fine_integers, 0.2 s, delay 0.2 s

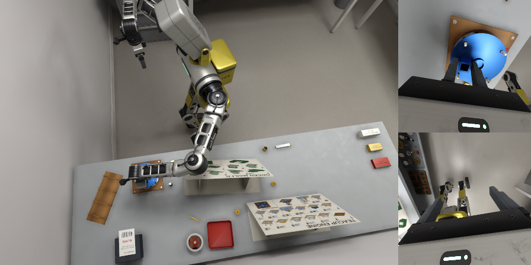R 290 -200 330, 0 0 -100, -1 -100 0, 110. L 507 355 71, 0 0 -100, -25 -97 0, 31. Base. Camera 346 657 1329, -16 -33 -93, -92 40 2
29015,-20027,32997,31415,-80,-8,11000,50730,35480,7132,-31155,4028,70,3071,0,0,0

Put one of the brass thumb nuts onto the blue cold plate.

29007,-20033,33000,31423,-87,12,11000,47581,34622,11138,-31181,3840,44,3971,-1,2,4
